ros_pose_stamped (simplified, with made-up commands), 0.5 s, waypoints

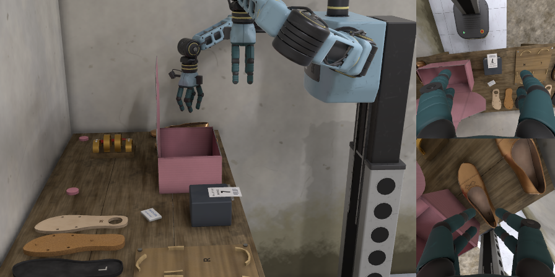R 484 -345 173, 0 0 -100, -55 -83 0, 32, tips 19 -24 131, 19 24 131, -19 24 131, -19 -24 131. L 342 157 403, 0 0 -100, 6 100 0, 112, tips 19 66 131, 19 -66 131, -19 -66 131, -19 66 131. Base. Camera 473 1457 677, -3 -94 -33, -100 3 0
right_pose: {position: {x: 0.4844, y: -0.3446, z: 0.1732}, orientation: {x: 0.958, y: -0.288, z: -0.001, w: 0.000}}
right_gripper: {position: 0.0317}
right_thumb: {thumb_x: 0.0186, thumb_y: -0.0240, thumb_z: 0.1311}
right_index: {index_x: 0.0186, index_y: 0.0239, index_z: 0.1313}
right_middle: {middle_x: -0.0186, middle_y: 0.0239, middle_z: 0.1313}
right_ring: {ring_x: -0.0186, ring_y: -0.0239, ring_z: 0.1313}
left_pose: {position: {x: 0.3419, y: 0.1569, z: 0.4028}, orientation: {x: 0.030, y: 1.000, z: 0.001, w: 0.000}}
left_gripper: {position: 0.1117}
left_thumb: {thumb_x: 0.0186, thumb_y: 0.0661, thumb_z: 0.1311}
left_index: {index_x: 0.0186, index_y: -0.0660, index_z: 0.1311}
left_middle: {middle_x: -0.0186, middle_y: -0.0660, middle_z: 0.1311}
left_ring: {ring_x: -0.0186, ring_y: 0.0661, ring_z: 0.1311}
base: {forward: 0.0000, left: 0.0000, turn_left: 0.000}

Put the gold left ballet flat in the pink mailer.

right_pose: {position: {x: 0.4808, y: -0.3597, z: 0.0954}, orientation: {x: 0.997, y: -0.081, z: 0.003, w: -0.002}}
right_gripper: {position: 0.0320}
right_thumb: {thumb_x: 0.0186, thumb_y: -0.0239, thumb_z: 0.1312}
right_index: {index_x: 0.0186, index_y: 0.0241, index_z: 0.1313}
right_middle: {middle_x: -0.0186, middle_y: 0.0241, middle_z: 0.1313}
right_ring: {ring_x: -0.0186, ring_y: -0.0241, ring_z: 0.1313}
left_pose: {position: {x: 0.3420, y: 0.1570, z: 0.4027}, orientation: {x: 0.030, y: 1.000, z: 0.001, w: 0.001}}
left_index: {index_x: 0.0186, index_y: -0.0661, index_z: 0.1310}
left_middle: {middle_x: -0.0186, middle_y: -0.0661, middle_z: 0.1310}
left_ring: {ring_x: -0.0186, ring_y: 0.0661, ring_z: 0.1310}
base: {forward: 0.0000, left: 0.0001, turn_left: 0.000}
